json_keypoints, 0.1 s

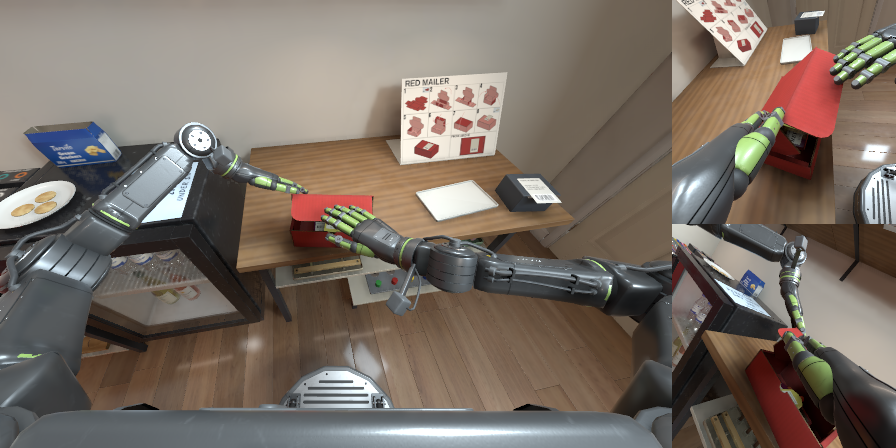R 388 -35 933, 30 35 -89, 61 64 46, 30, tips 56 103 75, 26 144 97, 4 153 102, -17 145 97, -40 123 85. L 497 161 948, -38 -16 -91, -62 77 12, 29, tips 56 -104 74, 27 -144 96, 4 -153 103, -17 -145 97, -40 -123 85. Base. Head 0 50. Camera 100 0 1376, 64 0 -77, 0 -100 0
{"right": {"points": [352.1, -76.8, 1040.1, 372.4, -50.9, 922.0, 403.0, -18.6, 945.0], "thumb": [55.7, 103.5, 74.5], "index": [26.4, 143.6, 96.6], "middle": [4.3, 153.5, 101.8], "ring": [-17.2, 145.2, 97.2], "little": [-39.7, 123.2, 84.8]}, "left": {"points": [542.7, 179.7, 1057.7, 482.0, 179.7, 951.3, 512.8, 141.6, 945.2], "thumb": [55.6, -103.8, 74.0], "index": [27.0, -143.7, 96.1], "middle": [4.4, -152.6, 102.7], "ring": [-17.4, -145.0, 97.4], "little": [-40.3, -123.0, 84.8]}, "base": [0.0, 0.0, 0.000], "head": [0.001, 0.873]}

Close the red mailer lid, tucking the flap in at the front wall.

{"right": {"points": [347.3, -73.1, 1035.4, 371.3, -48.0, 917.9, 400.9, -15.3, 941.5], "thumb": [55.9, 103.4, 74.5], "index": [26.3, 142.9, 97.4], "middle": [4.3, 153.3, 101.9], "ring": [-17.2, 145.2, 97.3]}, "left": {"points": [543.0, 179.2, 1055.7, 482.2, 179.4, 949.5, 512.4, 142.3, 943.1], "thumb": [54.9, -103.7, 74.2], "index": [26.0, -141.7, 98.2], "middle": [3.9, -152.2, 103.2], "ring": [-17.8, -144.8, 96.8], "little": [-39.6, -122.8, 85.3]}}
